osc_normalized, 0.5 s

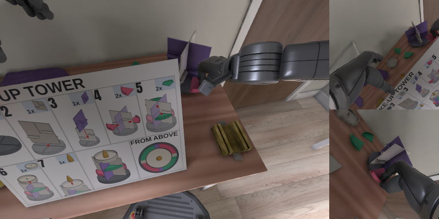R 501 -75 91, 15 -5 -99, 82 56 10, 0, tips 14 37 124, 24 50 125, 6 52 125, -10 43 56, -22 42 51. L 349 260 348, 0 0 -100, -100 0 0, 96, tips 15 12 123, 21 -106 124, 4 -106 125, -13 -107 122, -28 -104 102. Base. Head 7 48. Camera 147 10 474, 54 8 -84, 12 -99 -2

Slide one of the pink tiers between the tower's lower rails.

[0.093, 0.080, -0.024, 0.001, -0.002, -0.173, 1.00, 0.000, 0.000, 0.000, 0.000, 0.000, 0.000, 0.000, 0.000, 0.000, 0.000, 0.000, 0.000, 0.000, 0.000, 0.000, 0.003, 0.004, -0.002, 0.000, 0.000, 0.000, -1.00, 0.000, 0.000, 0.000, 0.000, 0.000, 0.000, 0.000, 0.000, 0.000, 0.000, 0.000, 0.000, 0.000, 0.000, 0.000, 0.000, 0.000, 0.000, 0.000, 0.000]
